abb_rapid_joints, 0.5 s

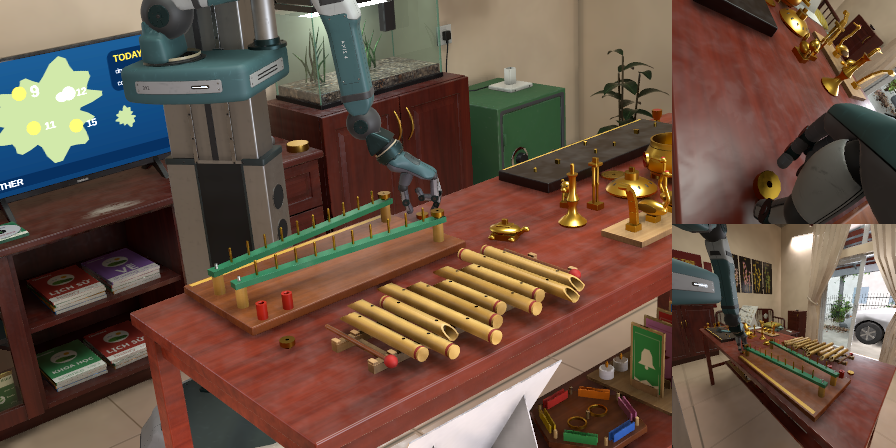R joints -98 70 103 -30 0, -30 517 809, 0 0 -100, -14 99 0, 23, tips 15 20 124, 15 73 125, 6 43 74. Torso joints 801. Base. Camera 1891 1069 1551, -87 -34 -36, -33 94 -10
MoveAbsJ [-98.2,70.1,103.0,-29.9,-0.1], vmax, fine, tool0;
g_MoveTo 22.9;
Set_thumb [14.6,20.2,124.4];
Set_index [15.3,72.7,125.0];
Set_middle [6.0,43.4,74.4];
Set_torso [800.8];
Set_base [0.0,0.0,0.0];

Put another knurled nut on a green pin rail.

MoveAbsJ [-98.1,72.2,101.4,-30.6,-0.1], vmax, fine, tool0;
g_MoveTo 17.8;
Set_thumb [15.6,26.2,124.4];
Set_index [15.3,68.7,125.0];
Set_middle [5.9,43.4,74.5];
